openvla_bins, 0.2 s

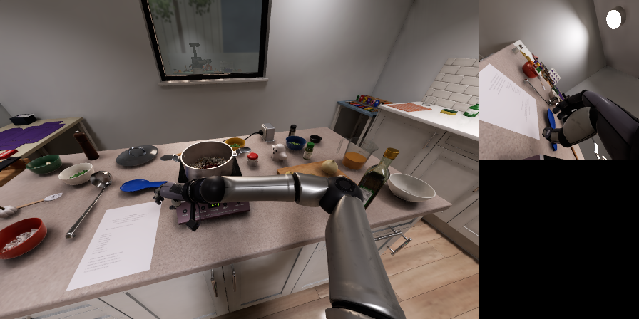R -231 140 502, -46 60 65, -85 -52 -13, 27, tips 13 19 105, 18 59 106, 3 58 105, -10 60 102. Base. Head -19 35. Camera 1466, 0 -81 -58

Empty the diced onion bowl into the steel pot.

128 128 128 128 128 128 86 128 128 128 128 128 128 128 128 128 128 128 128 127 175 138 128 128
